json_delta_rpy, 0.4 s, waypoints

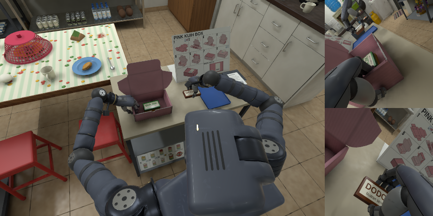R 548 -228 885, 0 0 -100, 100 -4 0, 45, tips 16 17 124, 21 77 126, 4 77 125, -13 76 122, -28 74 109. L 578 115 804, -3 -23 -97, 12 97 -23, 5, tips 15 -37 124, 21 -57 125, 4 -58 124, -12 -57 120, -27 -59 109. Base. Camera 2 169 1596, 56 -22 -80, -34 -94 3

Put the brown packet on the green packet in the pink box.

{"right": {"position": {"x": 18.3, "y": 97.4, "z": 12.1}, "rotation": {"roll": 0.0, "pitch": 0.0, "yaw": 0.1}, "grip": 0.31, "thumb": {"thumb_x": -0.1, "thumb_y": 15.9, "thumb_z": -2.6}, "index": {"index_x": -0.1, "index_y": -8.6, "index_z": -1.1}, "middle": {"middle_x": 0.1, "middle_y": -5.5, "middle_z": -1.1}, "ring": {"ring_x": -0.3, "ring_y": -2.4, "ring_z": -0.1}, "little": {"little_x": 0.1, "little_y": -0.2, "little_z": 0.0}}, "left": {"position": {"x": -0.1, "y": 0.2, "z": -0.9}, "rotation": {"roll": -0.1, "pitch": 0.0, "yaw": 0.0}, "grip": 0.00, "thumb": {"thumb_x": -0.5, "thumb_y": -9.0, "thumb_z": -3.0}, "index": {"index_x": -0.6, "index_y": 9.6, "index_z": -3.5}, "middle": {"middle_x": 0.0, "middle_y": 1.5, "middle_z": -0.7}, "ring": {"ring_x": 0.3, "ring_y": 1.5, "ring_z": -0.6}, "little": {"little_x": -0.1, "little_y": 0.0, "little_z": 0.0}}, "base": {"forward": -0.1, "left": 0.0, "turn_left": 0.0}}
